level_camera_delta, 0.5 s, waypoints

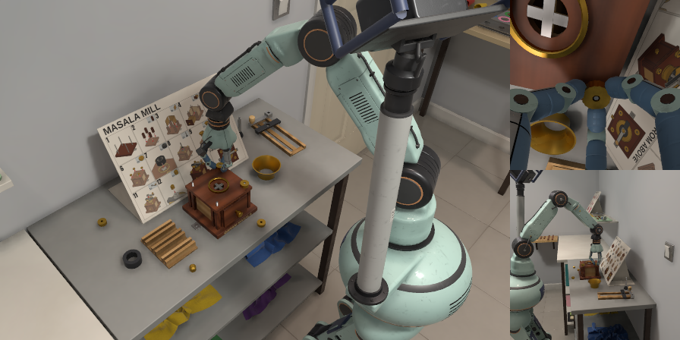R -85 931 1015, 0 100 0, -50 0 86, 19, tips 0 -17 146, 17 9 147, -13 9 146. Base. Camera 1049, 1 68 73, 100 -2 0

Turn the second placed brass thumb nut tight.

R500500499501611501485t500516492i477494488m513489492 B500500500
